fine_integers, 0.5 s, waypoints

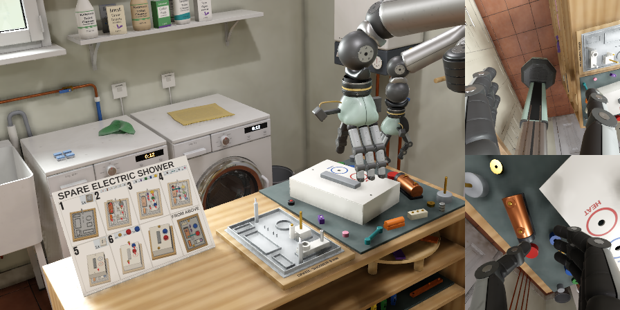R 52 -611 151, 0 0 -100, 99 -16 0, 33, tips 0 -27 144, 23 25 146, 0 25 146, -23 25 147. L 481 -28 439, 0 0 -100, 0 -100 0, 126, tips 0 76 145, 23 -74 147, 0 -74 147, -23 -74 147. Base. Camera 954 941 903, -19 -90 -38, -97 23 -6
5154,-61146,15059,23911,20299,28,3345,0,-2660,14445,2303,2452,14630,0,2454,14619,-2303,2473,14660,48095,-2838,43948,-31392,-12,-23,12610,0,7575,14485,2303,-7409,14653,0,-7409,14653,-2303,-7408,14653,0,0,0

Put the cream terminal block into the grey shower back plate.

5325,-61142,15062,23918,20290,-28,3353,0,-2669,14436,2303,2485,14637,0,2491,14628,-2303,2509,14669,48314,-2833,43850,-31407,-2,14,12610,0,7575,14485,2303,-7409,14653,0,-7408,14653,-2303,-7408,14653,11036,7855,-1903
